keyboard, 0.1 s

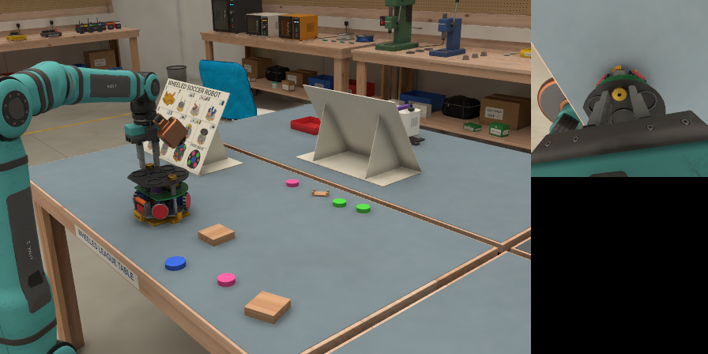R -357 528 1604, 0 100 0, 81 0 58, 33. Base. Camera 670, -1 34 94, 100 4 0

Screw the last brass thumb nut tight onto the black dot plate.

> q12
